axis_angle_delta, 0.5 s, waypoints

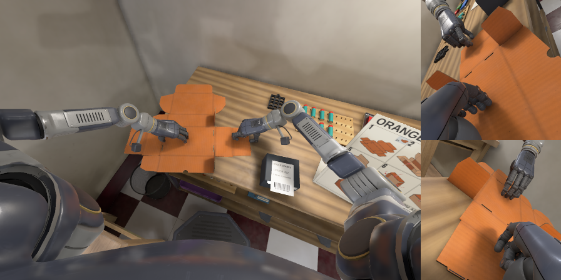R 481 -104 3, -1 16 -99, -7 98 16, 32, tips 16 14 108, 16 78 107, 6 44 74, -10 40 66, -21 39 60. L 440 200 15, 12 0 -99, -19 98 -2, 79, tips 4 -1 123, 20 -95 125, 4 -95 125, -12 -97 122, -27 -94 107. Base. Head 6 59. Camera 96 2 632, 51 5 -86, 10 -99 0

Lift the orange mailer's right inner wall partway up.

right position: -0.2 1.4 2.9; rotation: 0.72 0.68 0.12 0.6; gripper: 1.5; thumb: -0.2 0.7 -0.3; index: 0.0 0.0 0.0; middle: 0.0 0.0 -0.1; ring: 0.0 0.0 0.0; little: 0.0 0.0 0.0
left position: -0.4 0.4 -1.6; rotation: 0.58 0.76 0.30 1.4; gripper: 8.1; thumb: 1.1 0.1 0.1; index: 0.1 0.1 0.1; middle: 0.0 0.0 0.0; ring: 0.0 0.0 0.0; little: -0.1 -0.3 -0.2
base: 0.0 0.0 0.0
